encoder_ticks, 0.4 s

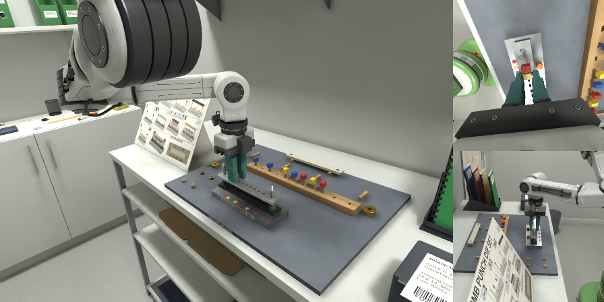R joints -94 75 104 125 -70 -87 57, 599 154 89, 0 0 -100, 100 -1 0, 18. Torso joints 485. Base. Camera 169 -333 443, 58 71 -40, 75 -66 -7
975,2902,3234,3469,1253,1054,2702,18,485,0,0,2048

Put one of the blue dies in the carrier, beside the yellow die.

976,2907,3227,3472,1246,1050,2700,26,486,0,0,2048
